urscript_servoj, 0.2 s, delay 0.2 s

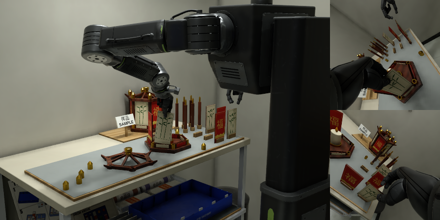R joints 49 83 -71 123 46 -45 47, 449 -321 179, 0 1 -100, 99 16 0, 22, tips 13 22 104, 20 56 106, 5 57 105, -8 34 55, -18 33 50. L joints 86 37 -113 114 40 -37 44, 474 32 164, 14 2 -99, -54 84 -6, 0, tips 13 -37 103, 18 -49 104, 3 -48 103, -8 -34 55, -18 -33 50. Torso joints 822. Base. Camera -704 883 507, 79 -57 -22, -58 -81 0
servoj([0.8472, 1.4449, -1.2435, 2.1415, 0.8052, -0.7799, 0.8220]) # right
rq_move(185) # right
set_thumb([0.013, 0.022, 0.104]) # right
set_index([0.020, 0.056, 0.106]) # right
set_middle([0.005, 0.057, 0.105]) # right
set_ring([-0.008, 0.034, 0.055]) # right
set_little([-0.018, 0.033, 0.050]) # right
servoj([1.4961, 0.6530, -1.9773, 1.9853, 0.6958, -0.6460, 0.7607]) # left
rq_move(255) # left
set_thumb([0.013, -0.037, 0.103]) # left
set_index([0.018, -0.049, 0.104]) # left
set_middle([0.003, -0.048, 0.103]) # left
set_ring([-0.008, -0.034, 0.055]) # left
set_little([-0.018, -0.033, 0.050]) # left
set_torso([0.822])
set_base([0.000, 0.000, 0.0000])

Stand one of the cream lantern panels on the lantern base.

servoj([0.8470, 1.4447, -1.2436, 2.1417, 0.8039, -0.7799, 0.8228]) # right
set_thumb([0.013, 0.023, 0.104]) # right
set_middle([0.005, 0.056, 0.105]) # right
set_ring([-0.008, 0.034, 0.056]) # right
set_little([-0.018, 0.032, 0.050]) # right
servoj([1.4954, 0.6571, -1.9828, 1.9665, 0.7368, -0.6032, 0.7434]) # left
set_thumb([0.013, -0.049, 0.098]) # left
set_index([0.017, -0.043, 0.102]) # left
set_middle([0.003, -0.045, 0.102]) # left
set_base([0.000, 0.000, 0.0002])
